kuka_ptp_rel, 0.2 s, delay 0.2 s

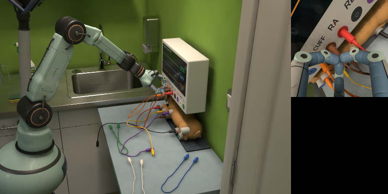R joints -24 19 106 -85 28 -90, 604 151 202, 75 -15 -65, -66 -16 -73, 2, tips 0 -7 130, 9 4 133, -8 4 133. Torso joints 282. Camera 130 -1302 887, 23 88 -43, 97 -25 -1

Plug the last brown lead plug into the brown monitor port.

PTP_REL {A1 -0.37, A2 -1.33, A3 1.31, A4 0.17, A5 0.30, A6 0.05}
GRIP(28.9)
SET_middle({middle_x -3.4, middle_y 2.3, middle_z -0.2})
